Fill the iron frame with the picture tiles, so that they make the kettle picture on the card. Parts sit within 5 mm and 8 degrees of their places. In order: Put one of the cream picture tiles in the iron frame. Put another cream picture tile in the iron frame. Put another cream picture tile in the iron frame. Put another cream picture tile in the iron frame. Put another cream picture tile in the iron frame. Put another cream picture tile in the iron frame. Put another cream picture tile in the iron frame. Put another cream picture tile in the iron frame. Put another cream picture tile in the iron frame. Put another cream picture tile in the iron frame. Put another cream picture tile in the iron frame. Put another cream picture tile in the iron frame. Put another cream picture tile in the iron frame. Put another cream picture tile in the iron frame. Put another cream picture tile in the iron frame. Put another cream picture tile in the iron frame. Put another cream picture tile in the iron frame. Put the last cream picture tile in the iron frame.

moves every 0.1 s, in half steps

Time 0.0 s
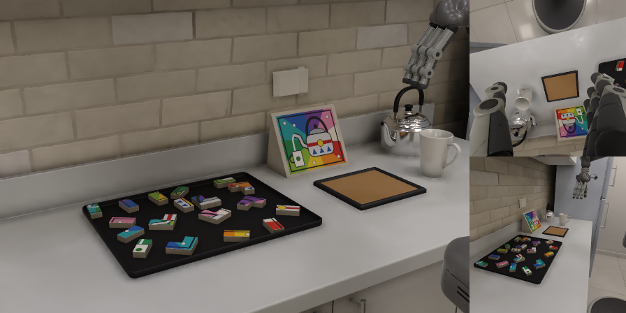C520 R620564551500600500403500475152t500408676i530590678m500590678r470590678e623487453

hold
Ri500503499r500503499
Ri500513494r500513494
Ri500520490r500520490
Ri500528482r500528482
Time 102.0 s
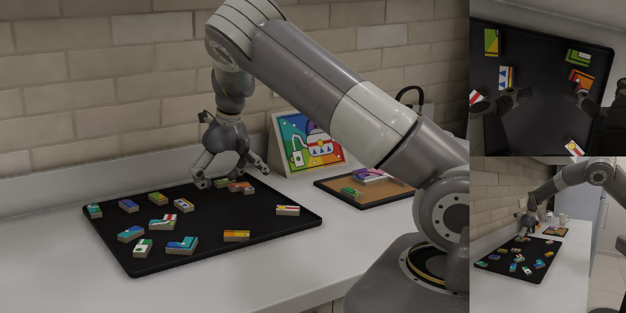C520 R485632565486596524579497561052t500461660i530624657m500536663r470625657e505528458

R370500475
R370502475
R370504475
R376508476
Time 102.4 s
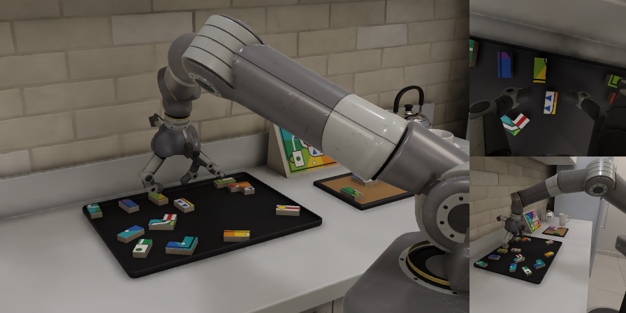C520 R456632560486596524579496561052t500461660i530624657m500536663r470625657e496538453

R387510477
R407512482
R426514487
R447512491
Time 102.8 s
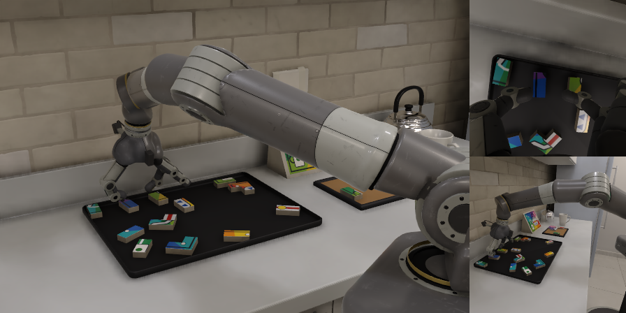C520 R437635556486596524579496561052t500461660i530624657m500536663r470625657e492548453

R468510495
R482508497
R492502499
R497500500
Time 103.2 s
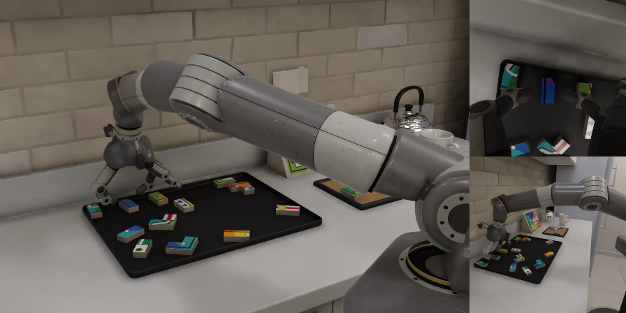C520 R433637555486596524579497561052t500461660i530624657m500536663r470625657e491551454

hold
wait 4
R504506502t500509498m500492497
R507512502t500512498m500488497
R506514501
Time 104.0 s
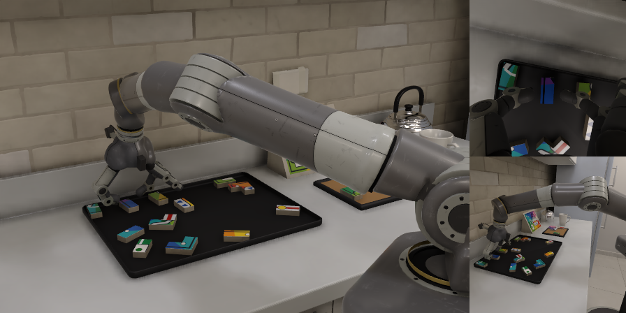C520 R434638555486596524579497561040t500467659i530624657m500530661r470625657e491551454

R500514500
R499514498t500505499m500499499
R500512500i500497502m500500499r500498502
R500508500t500499499i500500501m500498499r500499500
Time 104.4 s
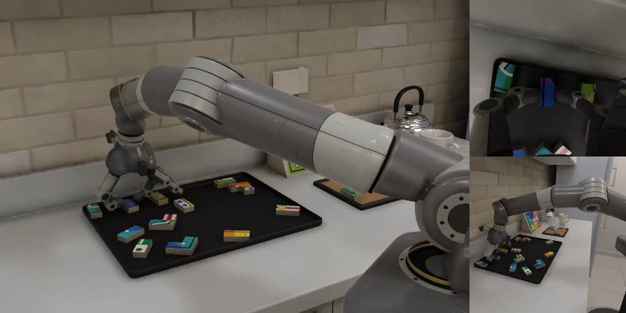C520 R434641555486596524579497561028t500474658i530624658m500525660r470625657e490553454

Ri500498502m500498500r500498501
Rt500498500i500498502r500498502
Ri500496504m500499500
Ri500502498m500500501r500506495
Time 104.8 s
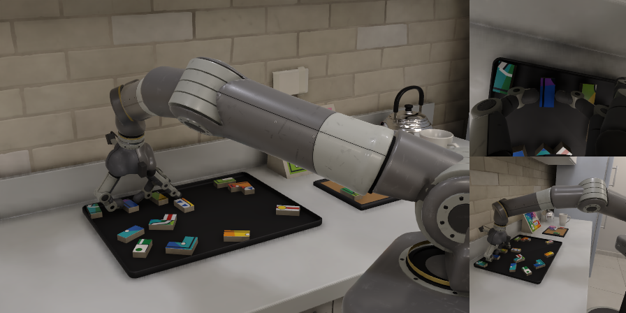C520 R434641555486596524579497561027t500473658i530621660m500523660r470620661e490553455

Rt500502500
Rt500505500m500496500
Rt500505500m500495500
Rt500505500m500495500
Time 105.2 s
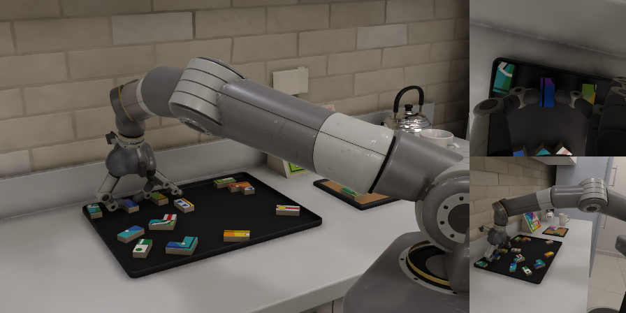C520 R434641555486596524579497561022t500476658i530620661m500521660r470624658e490553455

Rm500495500
Rt500499500m500499499r500501499
Rt500500499i500502498m500497498r500498502
Ri500499500r500496504
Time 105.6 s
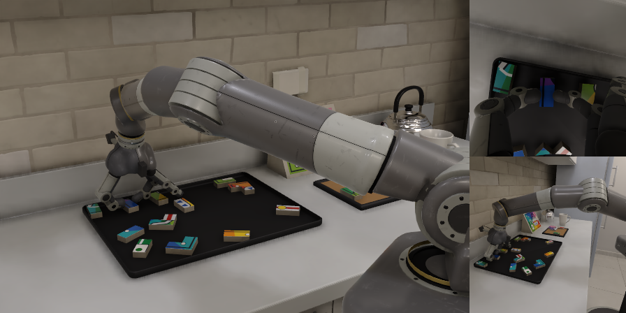C520 R434641555486596524579497561020t500476658i530619662m500519660r470623659e490553455

Rt500502499i500499501m500496499r500495504
R500498500i500499500r500495504e496508498
Ri500501499r500496503e496508495
R500498500r500495503
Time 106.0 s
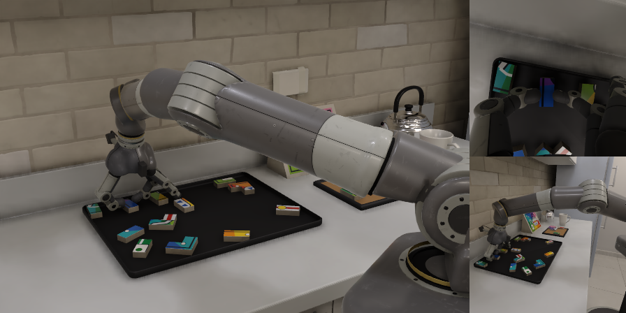C520 R434641555486596524579497561019t500476658i530616664m500519660r470617664e490554454

R500496500i500495503r500495503
R500494500r500495503
R500488500r500496503
R503482500500502500500i500497502
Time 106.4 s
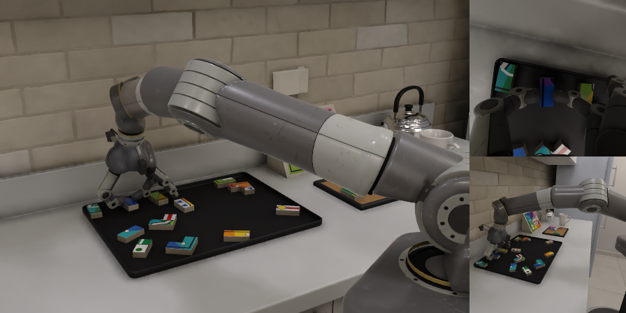C520 R434639556486596524579497561019t500476658i530611667m500518660r470611667e490553454

R510474503500504500500
R522472505500508500500
R546474512500516500500
R566478519499522498500
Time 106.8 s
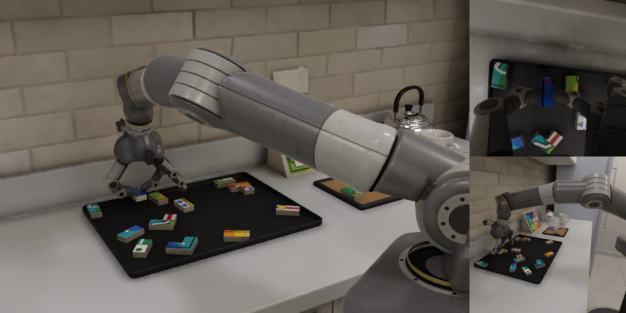C520 R441634558488596525584497553019t500476658i530610668m500518660r470610668e491549452

R587484525499530498500
R605492532500536500500
R617496535500540500500
R624500537500544497500
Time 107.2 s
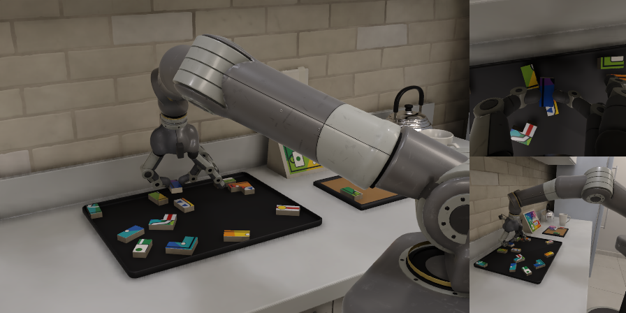C520 R465632565495596527596497528019t500476658i530610668m500518660r470610669e493544452

R625500538500544497500
R624500537499544498500e506506521
R625498538500544500500e507510528
R625500538502544499500
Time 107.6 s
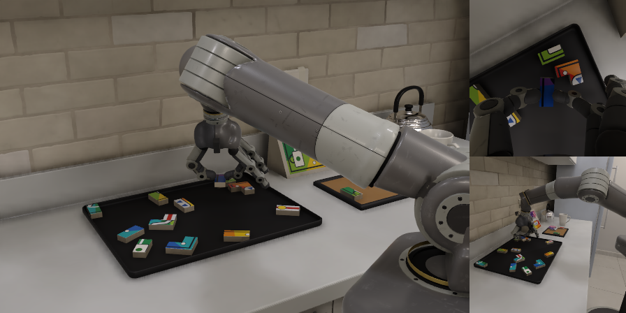C520 R493632573504596527600497494019t500476658i530610668m500518660r470610669e495544457

R624500537500544497500
R625500538499544498500
R626500540500542500500
R625500538500542500500
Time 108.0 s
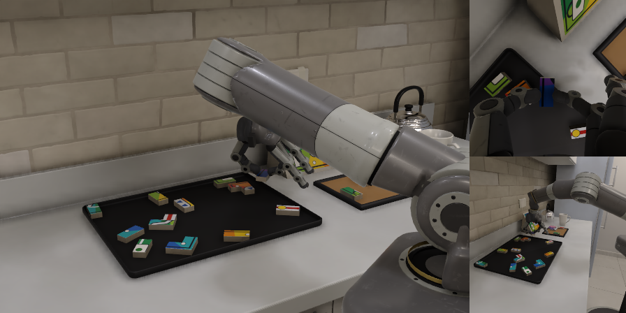C520 R521632581513596524592497461019t500476658i530610668m500518660r470610669e499547467

R624500537500544497500
R622500538500544497500e533530563
R624500540500542500500e541532567
R625502538500542500500
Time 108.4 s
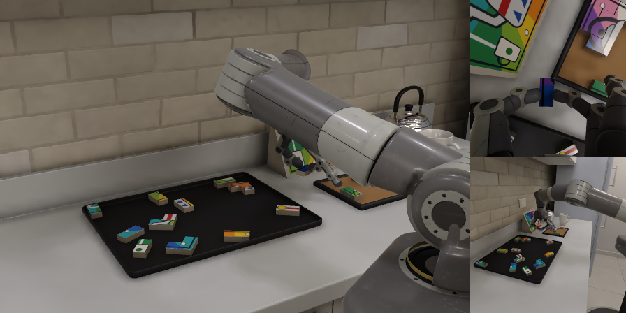C520 R549632590521596518574496433019t500476658i530610668m500518660r470610669e507553481

R616506536502540499500
R602506531502534499500
R580508523502526499500
R561508518502522499500
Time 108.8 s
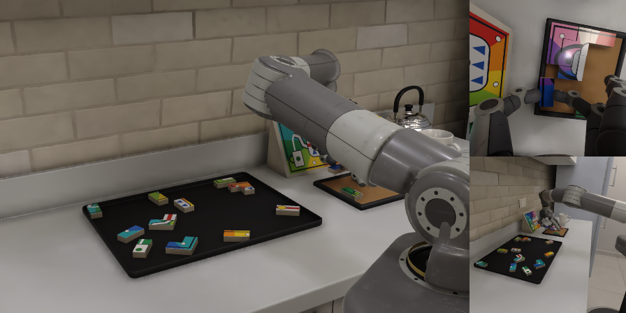C520 R570634596525596512555496417019t500476658i530610668m500518660r470610669e518558494

R540508512500514500500
R525504508500508500500
R514502504
R507500502502502499500
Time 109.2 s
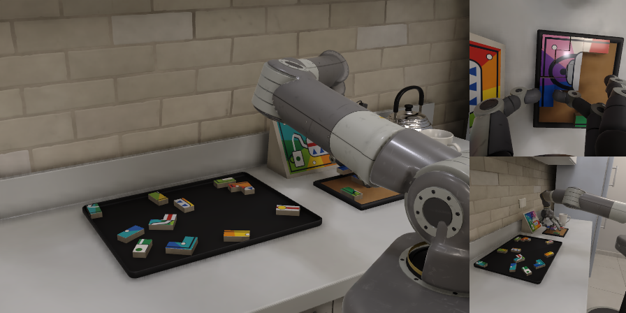C520 R575635598526596511550496414019t500476658i530610668m500518660r470610669e522560498

hold
R500500500
hold
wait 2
R497504500500502500500
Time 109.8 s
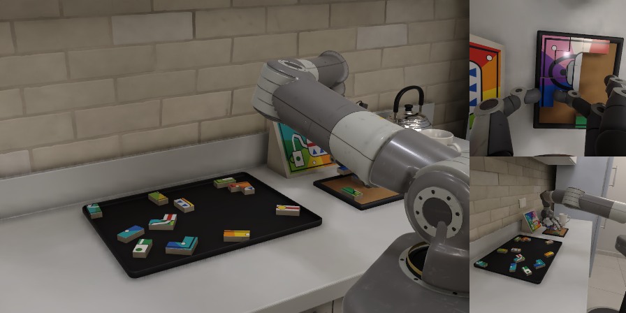C520 R575635598526596511550496413019t500476658i530610668m500518660r470610669e522561498

R494508499499504498500
R494510499
R500510500
R504510499
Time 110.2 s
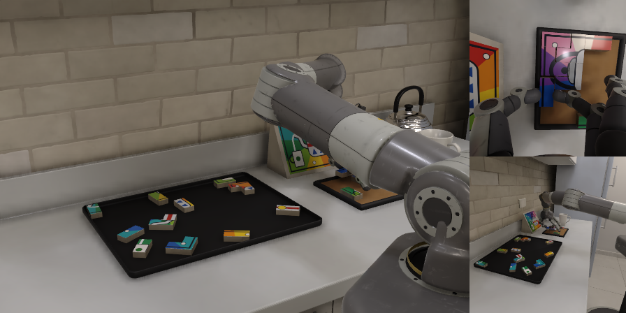C520 R574637598527596510548495413019t500476658i530610668m500518660r470610669e522562498

R506510498
R502508499
R500506500
hold
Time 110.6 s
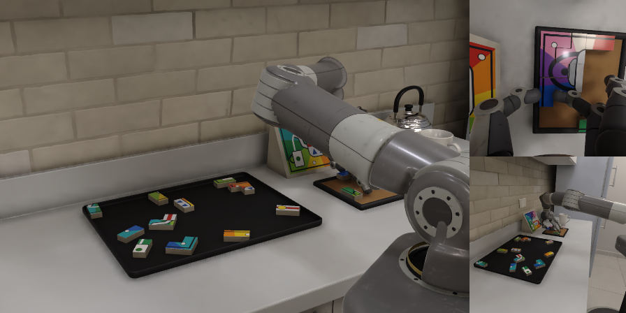C520 R575639598527596510548495413019t500476658i530610668m500518660r470610669e522563498

hold
hold
Rt500501499m500498499
Rt500499500m500499500
Rt500498500m500502500
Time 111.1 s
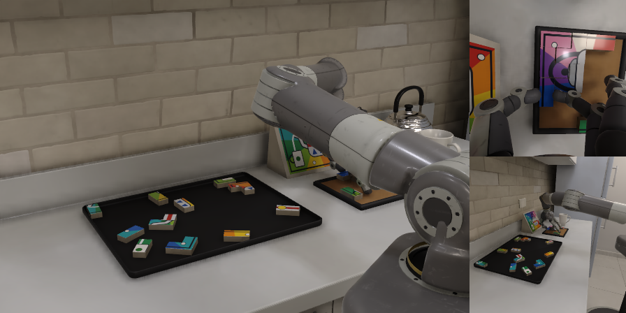C520 R575639598527596510548495413019t500476658i530610668m500518660r470610669e522563498

Rt500497500m500503500
Ri500503498m500506500r500503498
Rt500499500i500509494m500504500r500509494
Ri500511492r500511492
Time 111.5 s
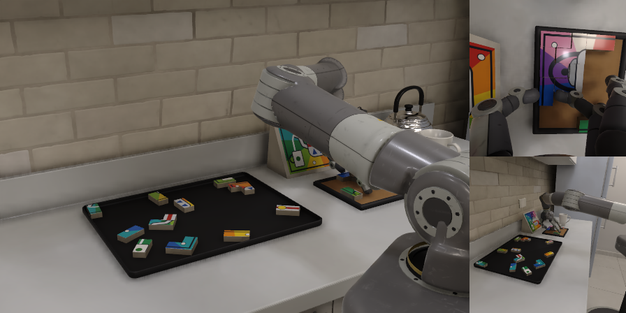C520 R575639598527596510548495413026t500474658i530613666m500523660r470613667e522563498

Ri500510492r500510492
Ri500507494r500506495
hold
R500494500i500503498r500505496
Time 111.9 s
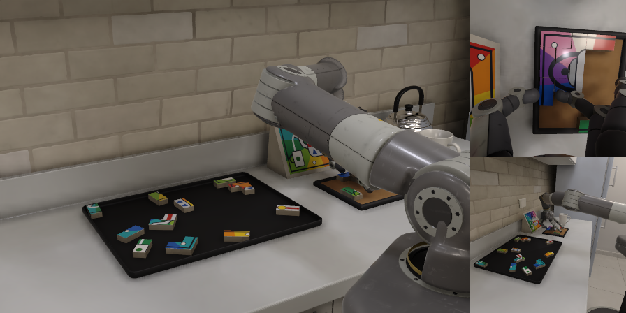C520 R575639598527596510548495413027t500474658i530623658m500523660r470622660e522563498

R500486500
R496480495498502501500t500501500
R490476487500504503500r500501499
R478476476498508504500
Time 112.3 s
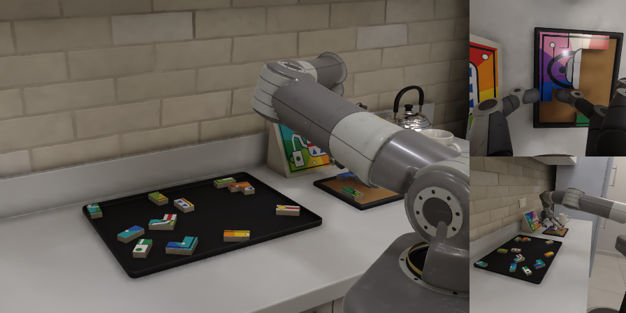C520 R574635596526596509547496412026t500474658i530625657m500523660r470624657e522561497

R466478461496514508500
R452484446496520511500e467482468
R439490431494526512500e458486460
R427496418494532515500
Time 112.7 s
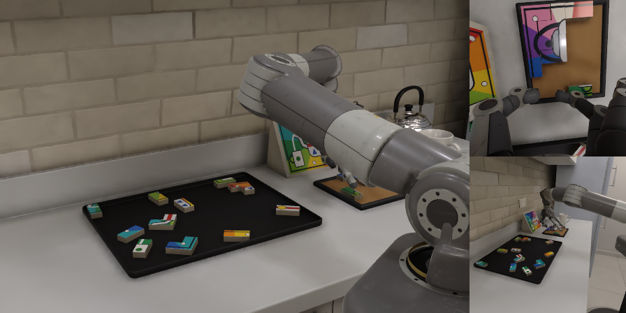C520 R564632585520598504534497406026t500474658i530625657m500523660r470624657e514557490

R423498413494534518500
R420500410494534518500
R419504408494534518500
R423508413497532518500
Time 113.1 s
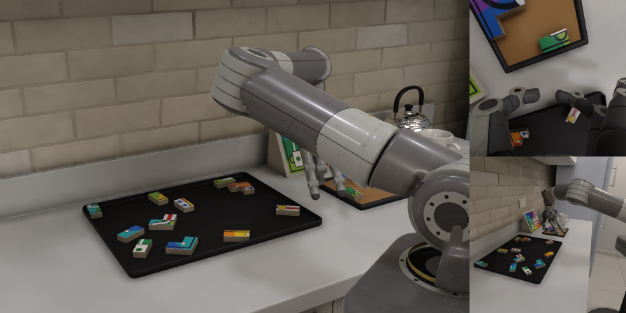C520 R546632565506600498509497400026t500474658i530625657m500523660r470624657e503551476

R431512420497530515500e456496435
R441512432497526512500e464502445
R453514448499520511500e474502454
R467514462499514508500
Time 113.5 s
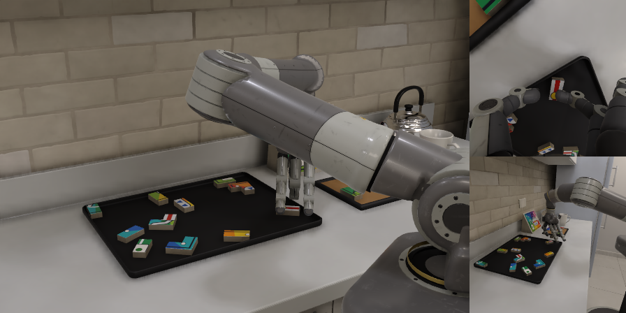C520 R533634550496600498490497401026t500474658i530625657m500523660r470624657e495551463

R480512475499508506500
R489510486498504504500
R495506494
R499502498500502500500
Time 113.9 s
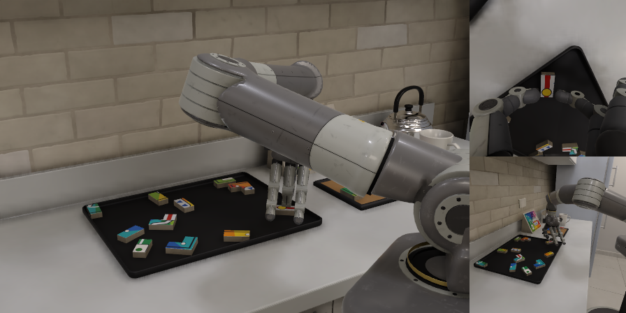C520 R529637546493600497485496401026t500474658i530625657m500523660r470624657e493551460

R499500498
hold
hold
hold
hold
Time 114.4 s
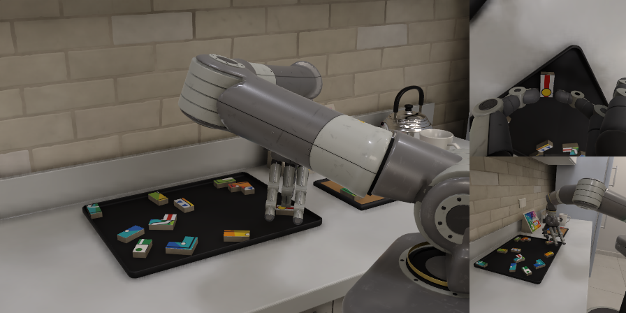C520 R529637546493600498485497401026t500474658i530625657m500523660r470624657e493552459

R502504499
R504510499
R503514500
R500516500
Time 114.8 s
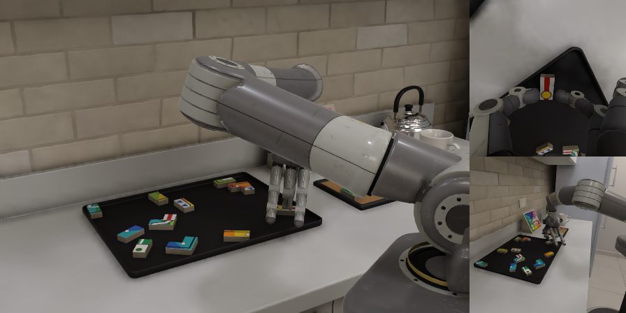C520 R530638546493600498485497401026t500474658i530625657m500523660r470624657e493553460

R500514500
R500510500
R500506500
R500504500
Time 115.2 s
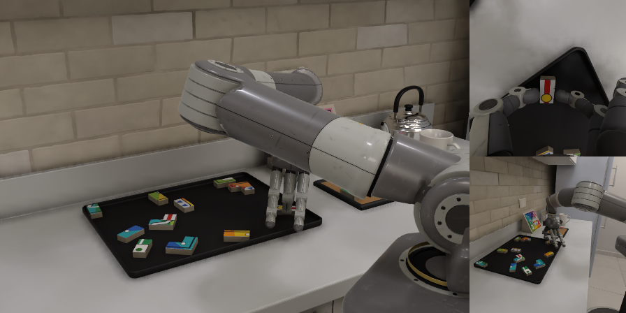C520 R530641546493600498485497401026t500474658i530625657m500523660r470624657e492554460

hold
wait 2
Rt500505500m500495500
hold
Rm500495500
